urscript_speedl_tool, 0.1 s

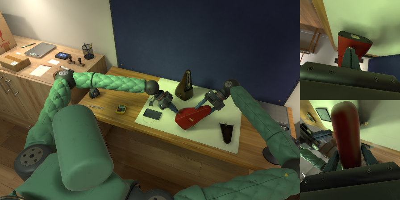R 294 843 800, -69 70 -19, 72 65 -25, 62. L 157 886 844, 71 66 -25, 33 0 94, 1. Base. Camera 999, 0 69 73, 100 0 0

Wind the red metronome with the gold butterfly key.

speedl(in_tool([0.004, 0.002, 0.000, 0.00, 0.00, 0.00]), a=5) # right
rq_move(134) # right
speedl(in_tool([0.003, 0.004, -0.002, 0.01, -0.01, 2.08]), a=5) # left
rq_move(255) # left
set_base([0.000, 0.000, 0.00])
